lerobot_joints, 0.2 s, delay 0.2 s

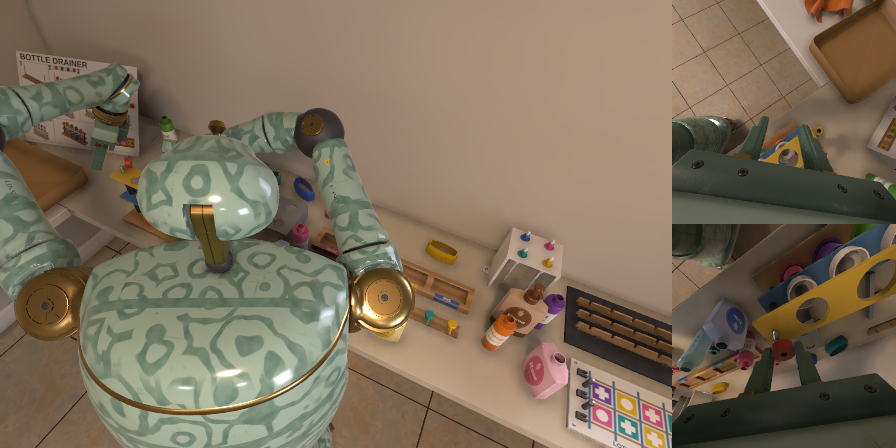R joints 126 -13 -110 86 -106 101 -75, 423 72 212, 28 -27 -92, 70 71 1, 29. L joints 135 39 -131 85 -122 125 93, 507 383 280, -12 46 -88, 97 25 0, 43. Torso joints 341. Base. Camera -258 -113 902, 67 -9 -74, -5 -100 8
{"right_j1.pos": 125.7, "right_j2.pos": -12.9, "right_j3.pos": -110.0, "right_j4.pos": 86.1, "right_j5.pos": -106.1, "right_j6.pos": 101.3, "right_j7.pos": -74.8, "right_grip.pos": 27, "left_j1.pos": 134.5, "left_j2.pos": 38.6, "left_j3.pos": -131.3, "left_j4.pos": 84.5, "left_j5.pos": -122.3, "left_j6.pos": 124.9, "left_j7.pos": 93.2, "left_grip.pos": 39, "t1.pos": 340.9, "forward.pos": 0.0, "left.pos": 0.0, "turn_left.pos": 0.0}

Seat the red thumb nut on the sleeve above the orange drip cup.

{"right_j1.pos": 126.7, "right_j2.pos": -12.2, "right_j3.pos": -109.2, "right_j4.pos": 88.5, "right_j5.pos": -105.8, "right_j6.pos": 101.7, "right_j7.pos": -73.6, "right_grip.pos": 23, "left_j1.pos": 124.7, "left_j2.pos": 27.6, "left_j3.pos": -129.7, "left_j4.pos": 71.2, "left_j5.pos": -123.5, "left_j6.pos": 118.5, "left_j7.pos": 88.9, "left_grip.pos": 39, "t1.pos": 340.9, "forward.pos": -0.1, "left.pos": 0.0, "turn_left.pos": 0.0}
